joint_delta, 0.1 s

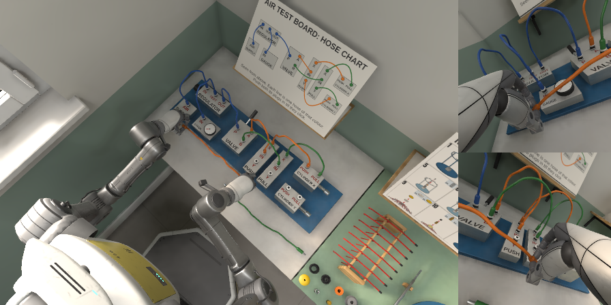R joints 22 16 -63 109 -23 -97 85, 525 -33 817, 22 0 -98, 93 -31 21, 0, tips 18 43 122, 18 66 123, 7 48 68, -11 47 60. L joints 0 17 -7 117 8 -67 21, 565 314 810, 18 -9 -98, -98 -8 -17, 0, tips 18 -41 122, 19 -65 123, 7 -48 68, -12 -47 60. Torso joints 757. Base. Camera 329 -218 2036, 20 24 -95, 61 -79 -7

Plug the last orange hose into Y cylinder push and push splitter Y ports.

R471529528536485533552500t501511495i502489495m500499500r500500500 L512458506508506494540501t500494498i501505498m500500500r500500500 B500500500
